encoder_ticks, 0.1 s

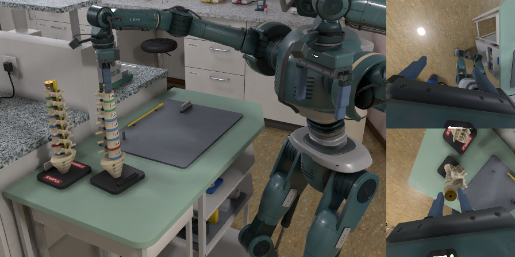R joints 109 32 -98 50 -79 101 29, 595 -300 1150, 1 0 -100, -18 -98 0, 34. L joints -2 124 32 107 -47 103 -147, 322 334 1262, 0 0 -100, 0 -100 0, 110. Torso joints 429. Base. Camera 954 999 1639, -40 -80 -44, -89 46 -2
3293,2409,928,2621,1154,3203,2379,34,2029,3462,2414,3266,1510,3224,375,110,429,0,0,2048

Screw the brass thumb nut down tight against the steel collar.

3287,2410,939,2620,1148,3206,2060,34,2029,3462,2413,3268,1510,3223,376,110,430,0,0,2048
